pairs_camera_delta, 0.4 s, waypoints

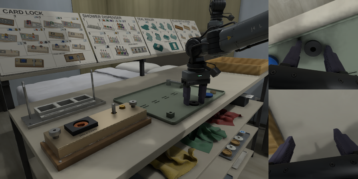R 495 -293 1074, 3 96 29, -73 22 -65, 94. L 237 45 691, 3 96 29, -97 10 -21, 54. Base. Camera 271, -3 -96 -29

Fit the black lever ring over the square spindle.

R: position x=+0 y=+0 z=+0 | L: position x=+0 y=+1 z=+0 rotation rx=-0.3 ry=+0.0 rz=+0.1 grip=-22 | base forward=+0 left=+0 turn_left=+0.0
